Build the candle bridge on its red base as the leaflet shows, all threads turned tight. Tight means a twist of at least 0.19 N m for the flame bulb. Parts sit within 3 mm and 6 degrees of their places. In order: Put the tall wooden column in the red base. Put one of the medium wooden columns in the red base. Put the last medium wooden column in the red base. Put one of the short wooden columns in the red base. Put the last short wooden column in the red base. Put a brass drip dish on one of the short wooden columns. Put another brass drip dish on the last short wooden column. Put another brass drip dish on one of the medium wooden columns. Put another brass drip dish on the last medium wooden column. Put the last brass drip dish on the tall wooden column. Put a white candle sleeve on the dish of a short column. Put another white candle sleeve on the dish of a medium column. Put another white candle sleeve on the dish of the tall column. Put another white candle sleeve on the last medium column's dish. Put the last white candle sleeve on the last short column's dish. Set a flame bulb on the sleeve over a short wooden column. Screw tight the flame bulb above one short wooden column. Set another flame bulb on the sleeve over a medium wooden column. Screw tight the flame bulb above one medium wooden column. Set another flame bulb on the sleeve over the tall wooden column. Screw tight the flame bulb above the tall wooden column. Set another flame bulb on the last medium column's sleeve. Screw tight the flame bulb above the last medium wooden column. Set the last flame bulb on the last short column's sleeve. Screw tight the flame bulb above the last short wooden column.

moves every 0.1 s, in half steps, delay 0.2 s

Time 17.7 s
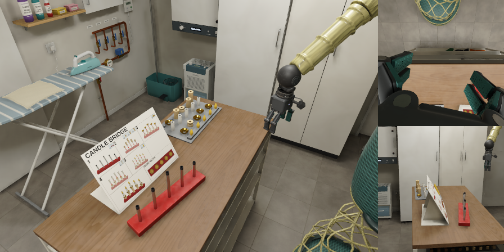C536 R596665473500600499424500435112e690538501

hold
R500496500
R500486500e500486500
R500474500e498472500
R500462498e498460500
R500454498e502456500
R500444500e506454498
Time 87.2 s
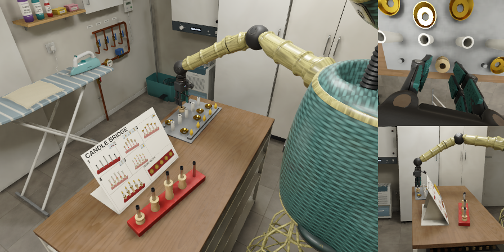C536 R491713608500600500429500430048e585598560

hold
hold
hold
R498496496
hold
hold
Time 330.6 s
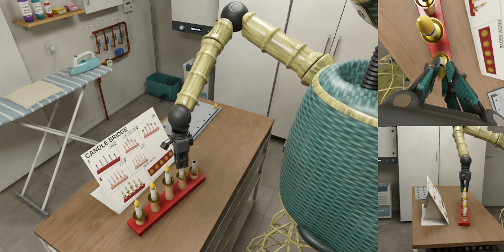C536 R491689444500600499474501597015e549566528

R500500500500510500500
R500500500500536500500e500494498
R500500500500564500500
R500500500500586500500e497482488
R500500500500600500500
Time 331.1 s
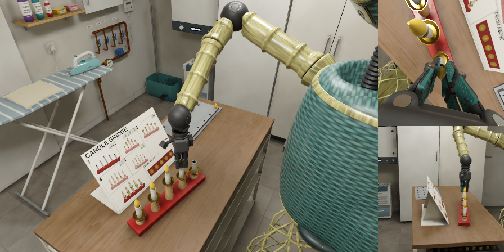C536 R491689444500600499500501600015e548564527

R500500500500604500500e497476484
R500500500500604500500
R500500500500604500500e496474478
R500498500500604500500
R500498500500606500500e496472476
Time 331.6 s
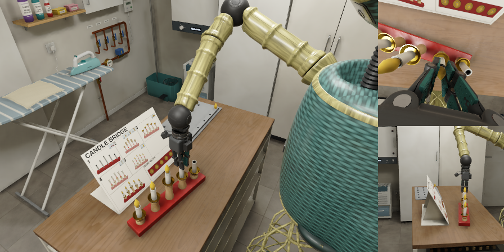C536 R491689444500600499581501559015e547558521

R500498500500606498500
R500498500500608500500e495466467
R500498500500608500500
R500498500500608498500e495462460
R500498500500608498500
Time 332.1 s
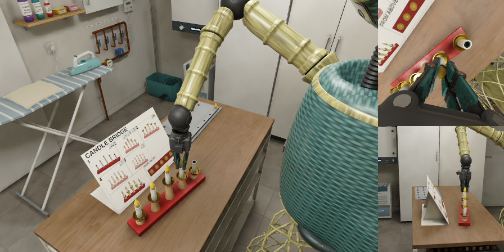C536 R491689444500600499593500464015e546549513

R500498500500610500500e494460451
R500498500500610500500
R500498500500608498500
R500498500500608498500e495458435
R500498500500608500500
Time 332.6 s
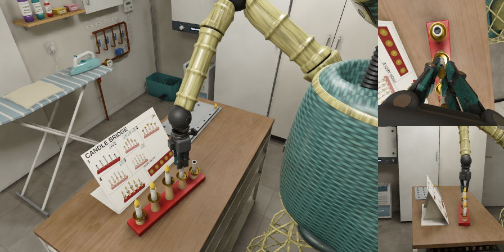C536 R491689444500600499518499402015e543538498

R500498500500608500500e495462429
R500498500500608498500
R500498500500608500500
R500498500500608500500e496470421
R500498500500608498500
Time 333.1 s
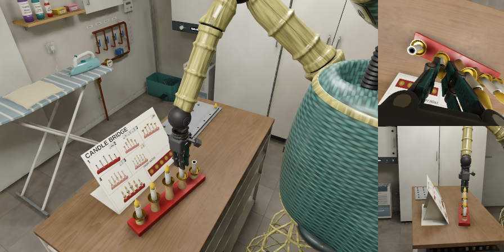C536 R491689444500600499426499433015e541527477

R500496502500608500500
R500496502500606500500e499482430
R500496500500602500500
R500496500500598500500e500490452
R500496500500588500500e500496478
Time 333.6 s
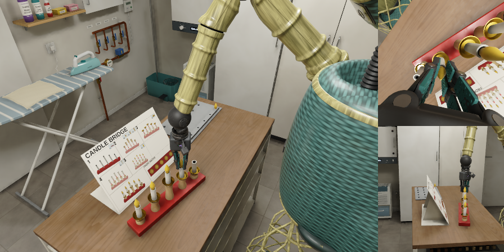C536 R491689444500600499403500525015e540523458

R500496502500576500500e502498498
R500496502500550500500
R500496500500520500500e502498504
R500496500500504500500
hold
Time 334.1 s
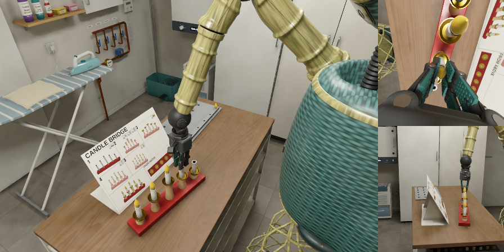C536 R491689444500600499432501573015e540523455

R500496502500500500513
hold
hold
hold
R500500498500498500500
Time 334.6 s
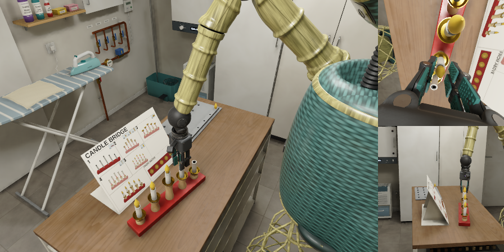C536 R491689445500600499432501574028e540522456

R500500498500478500500
R500500498500450500500
R502500500500424500500
R502502502500404500500e503514568
R500502500500394500500
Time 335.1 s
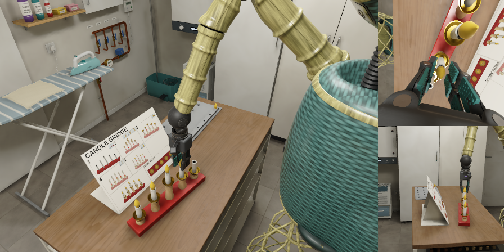C536 R491689444500600499412500547028e540523461

R500500502500392500500
R500500498500392500500e506526583
R500500498500392500500
R500500500500392500500
R500500500498394500500e506538583
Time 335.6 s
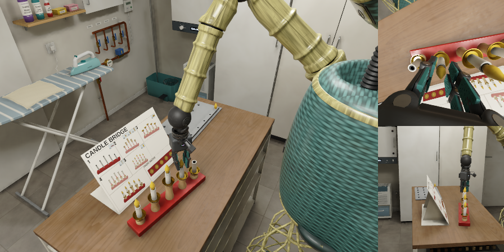C536 R491689444500600499414500450028e542529482

R500500498500394500500e505544585
R500502500500392500500
R500502500500392500500e507546567
R500500498500392500500
R500500498500392500500e508542557
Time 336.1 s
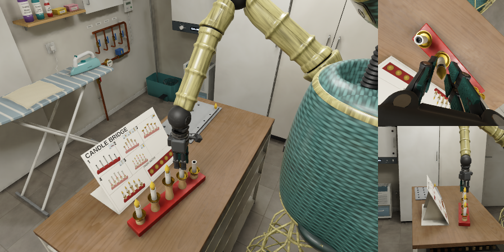C536 R491689445500600499496499400028e544541503

R500500498500392500500
R500500500500392500500e508542549
R500500500500392502500
R500502500498392500500e507536539
R500500498500392500500e505536535
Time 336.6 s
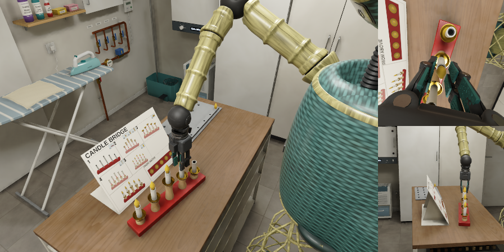C536 R491689445500600499583500444028e546551515

R500500498500394500500
R500500498500394500500e504530524
R500500500500396500500
R502500500500398502500e506528523
R500500498500398502500
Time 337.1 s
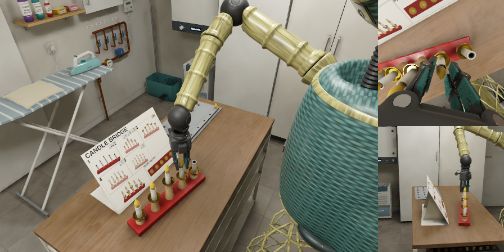C536 R491689444501600499592500539028e547560523

R500500498500396500500e504526520
R500500500500398500500
R500502500500396500500e505524518
R500500500500402500500
R500500498500416500500e503518512
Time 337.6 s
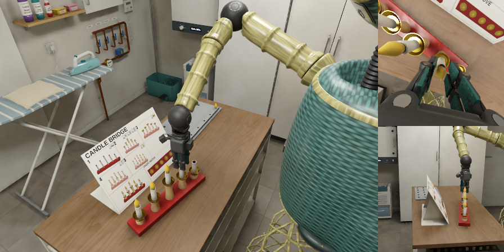C536 R491689444500600499521501598028e549566528

R500498498500436500500
R500500500500466500500
hold
hold
hold
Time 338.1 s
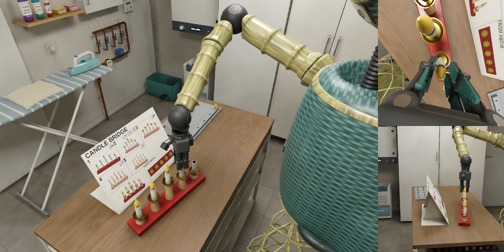C536 R491689445500600499474501596028e549569529

R500500498500502500472
hold
R500498500500500500500
hold
R500498500500510500500
R500498500500536500500e500496498
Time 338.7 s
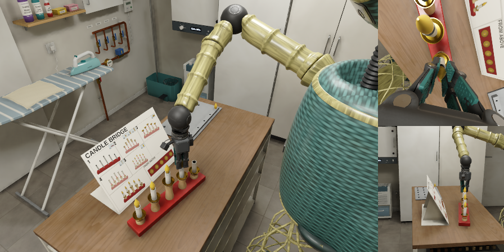C536 R491689444500600499474501597015e549569529

R500498500500564500500
R500498500500588500500e497484488
R500498500500602500500e497482488
R500498500500604500500
R500498500500604500500e497476484
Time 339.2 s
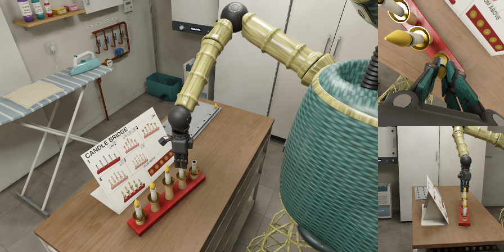C536 R491689444500600499536501593015e549566527

R500498500500606500500
R500498500500608500500e496476480
R500498500500606498500
R500498500500606498500e496474480
R500498500500606500500
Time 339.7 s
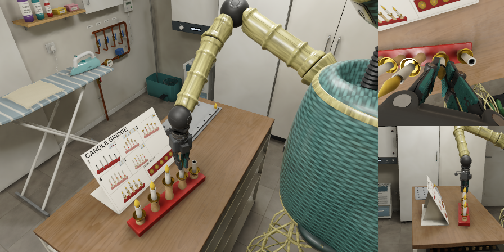C536 R491689444500600499598500521015e547559522

R500498500500606500500e496470474
R500498500500606498500
R500498500500606500500e496466468
R500498500500608500500
R500498500500606498500e495464461
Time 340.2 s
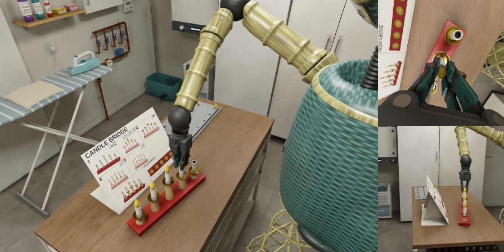C536 R491689444500600499571500429015e546550514

R500498500500606500500
R500498500500604500500e496460454
R500498500500598500500
R500496500500590500500
R500496500500576500500e497472460
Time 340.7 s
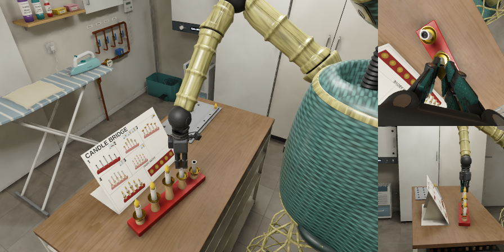C536 R491690444500600499482499402015e544540501

R500496500500562500500
R500496502498556500500
R500496500500554500500
R500496500500554500500
R500496500500554500500e499480466
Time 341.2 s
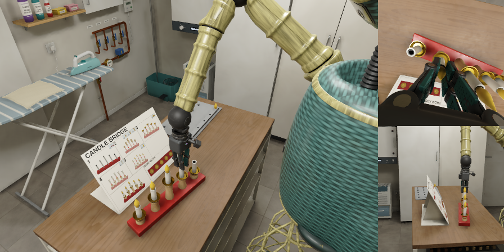C536 R491690444500600499429500429015e542533490

R500496500500554500500
R500496500500556500500
R500496500500556500500
R500496500500556500500e499484462
R500496500500556500500
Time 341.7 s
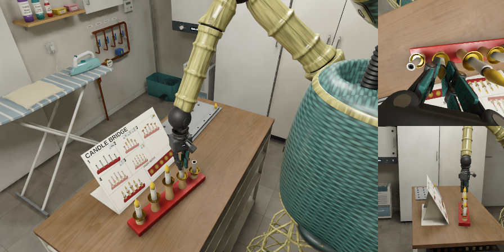C536 R491690444500600499404500471015e541529480

R500496502500554500500
R500498500502556500500
R500498500502556500500e499488460
R500498500500556500500
R500498502500556500500
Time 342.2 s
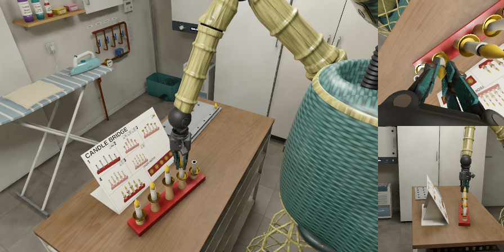C536 R491690444500600499402500521015e540525469

R500498502500556500500
R500498500500554498500
R500498500500554500500
R500498500500544500500
R500498500502526500500
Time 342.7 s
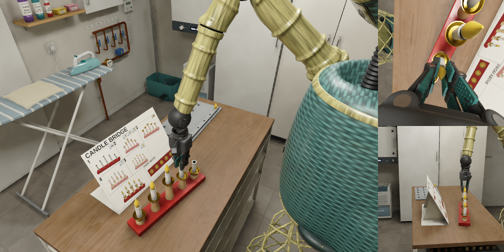C536 R491690444500600499424501565016e540523460

hold
R500498502500502500500
hold
hold
R500498500
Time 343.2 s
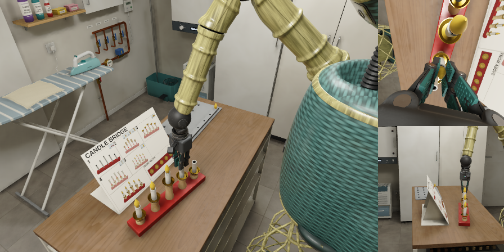C536 R491690444500600499431501573015e540523458

R500498500500502500515
hold
R500498500500500500500
hold
R500492500
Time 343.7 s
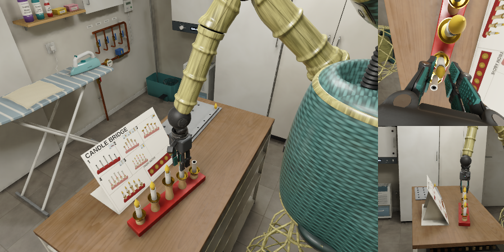C536 R491689444500600499432501573030e540523457

R500472500e517482511
R502452500e533468515
R502434502e545458514
R505430512500498500500e550458524
R513444539500494500500e547466542
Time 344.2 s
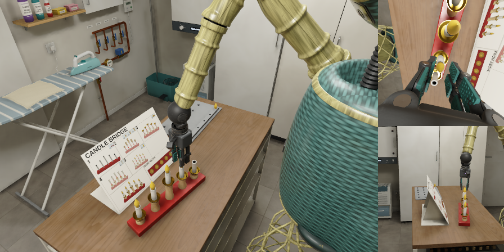C536 R491680445500600499432501573030e546517459

R521468568500488500500e541478563
R527488588500478498500e534492581
R531498595500468498500e531500587
R529506591500464500500e529506587
R526508582502464500500e530510581
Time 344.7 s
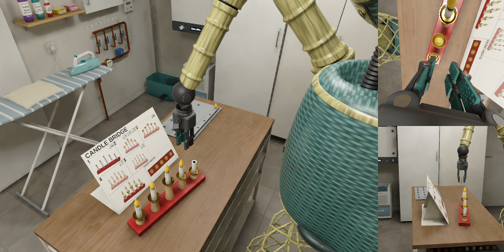C536 R497672463500600499421501561030e558511477

R526510580502462500500
R526510580502462500500
R528512582502464498500
R528512582502462498500e538522583
R526512580500462500500
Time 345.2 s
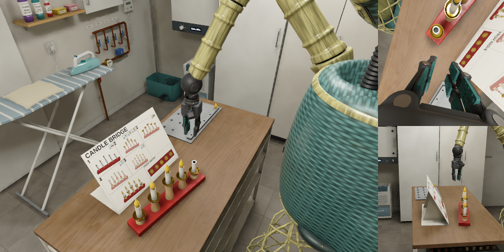C536 R505675485500600499405500530030e567515498

R526514582500462500500
R528514582502464500500
R526514578502464500500e547528572
R526514578502462498500e552534576
R526516582502462498500
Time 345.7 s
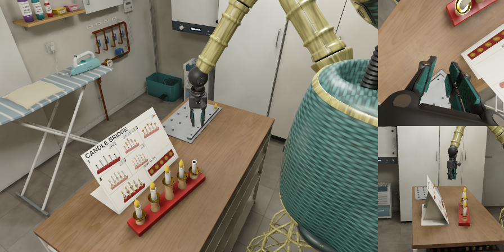C536 R512678507500600500400500495030e580522520

R526516582500464500500
R526514578500464500500e557538565
R526514580502462500500e559540563
R526516580502462500500e556540554
R526518580500462498500e554540550
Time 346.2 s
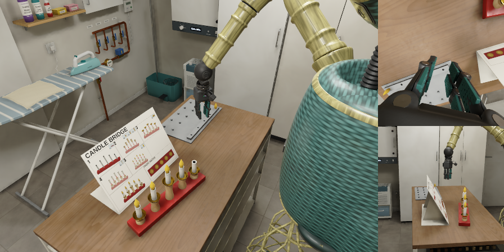C536 R519683529500600500408500460030e596533539

R526518580500462498500e554542548
R526516578502464500500e555542544
R526516578502464500500
R524516580500462500500
R526518578500462500500e550544534
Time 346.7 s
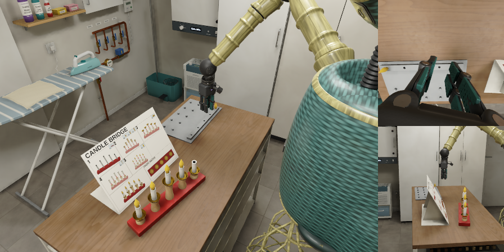C536 R527687551500600500428500431030e611544552

R526518578500462500500e548544532
R526518578502464500500e546546530
R524518578502464500500e540544525
R526520578502462498500e536542523
R526520578500462498500e534542521
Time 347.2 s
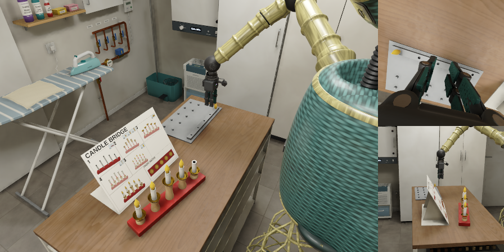C536 R534693573500600499456499410030e625557560

R524520578500462500500e533542519
R528524580502462500500e529544518
R528526584502466500500e525542516
R527530586500472500500e517546515
R524532576500480500500e509542513
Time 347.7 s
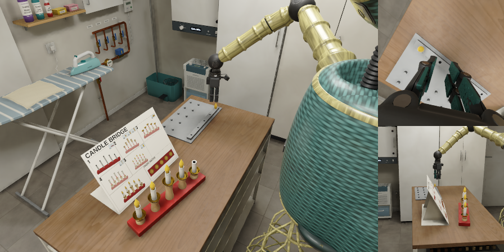C536 R542699595500600500489500401030e633569565

R516532551502490500500e503530508
R508524527
R501512508
hold
hold
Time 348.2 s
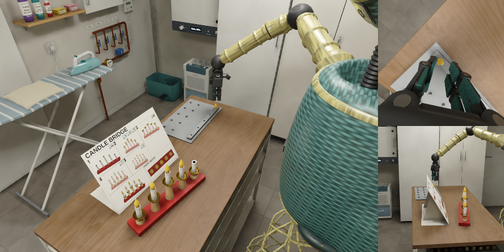C536 R546706608500600500499500400030e633577567

hold
hold
R500518500
R498538500
R498556498
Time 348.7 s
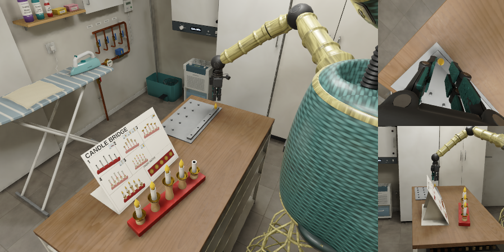C536 R546708608500600500498500400030e633577568

R498564498
R502558498
R500540498e488528505
R500518498e498518504
R500504498
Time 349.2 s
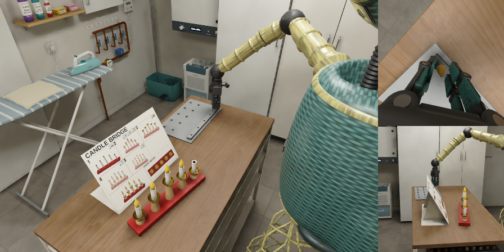C536 R545722608501600500498500400030e626585569

hold
R500498498500498500500
hold
hold
hold
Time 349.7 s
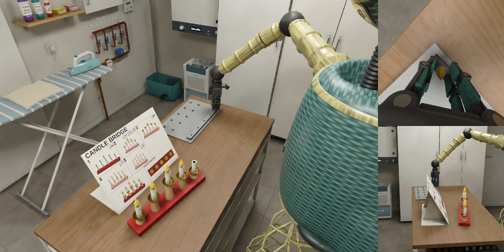C536 R545723608500600500499500400030e626585569

hold
hold
R500498496
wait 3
R498498498500500500470
hold
hold
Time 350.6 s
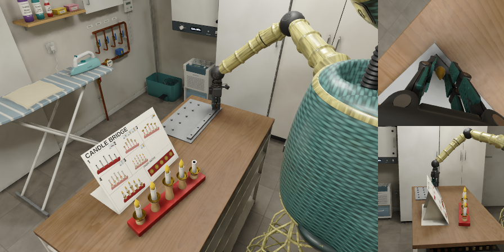C536 R546723607500600500499500400029e626585569

hold
R500488500
R500468500
R499448490500498500500
R494434475500494500500
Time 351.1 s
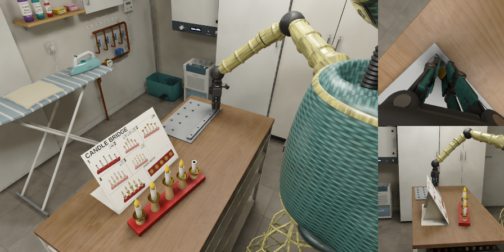C536 R545721607500600500499500400015e628583569

R488434453500482500500e523460492
R480444424500460498500e521464492
R475458406500440498500e511472493
R474466402498428498500e502478494
R474472398498420500500e498480494
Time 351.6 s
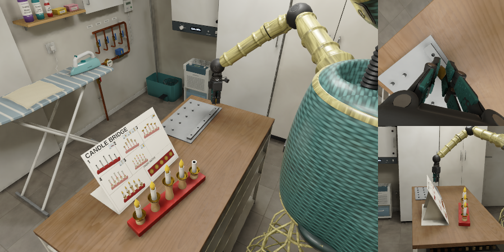C536 R542706595500600501521501402015e633574567

R474476398498416500500e494486496
R474478398498416500500e488488495
R472478400498418498500e480486494
R472480398498418498500e474486494
R472482396498416500500e470486494
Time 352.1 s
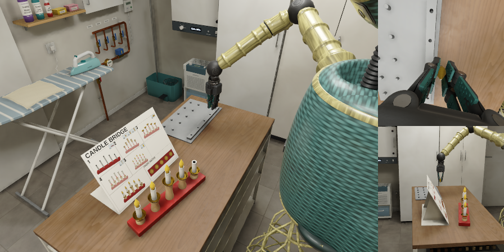C536 R535699568500600500582500443015e630569565

R472482396498416500500e468488494
R474482396498418500500e461488491
R474482398498418500500e457486489
R472484398498416500500e453488488
R472484396498416500500e445488486
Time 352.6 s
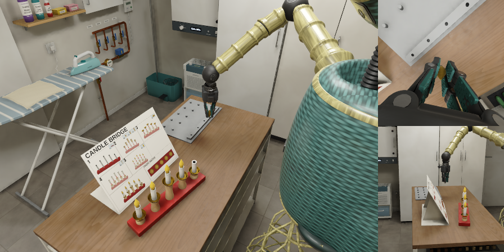C536 R528694541500600500598500517015e620565563

R474484398498418500500e443488484
R474486398500418500500e439490481
R474486396500418500500e435492479
R472486396498416500500e432492475
R472488398498418500500e430492472
